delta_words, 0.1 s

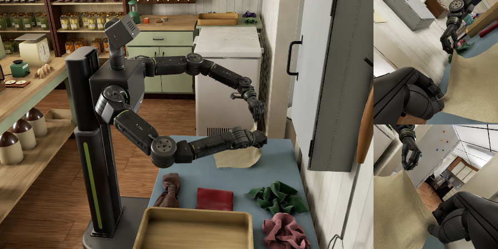R 285 824 1330, 32 90 30, 65 -44 62, 0, tips 13 37 103, 19 47 106, 5 46 104, -8 36 47, -18 35 43. L 316 823 1572, 14 90 -42, -28 44 85, 0, tips 13 -36 103, 20 -46 105, 5 -45 104, -9 -36 47, -18 -35 42. Base. Camera 1675, -1 47 88, 100 3 0

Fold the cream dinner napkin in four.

R right 1 down 2 away 12 open 1t501505498i499495498m500497498r500500500l500500500 L right 5 down 3 away 12 tipaway 0t500494498i499505498m500503499r500500500l501501501 B500500500
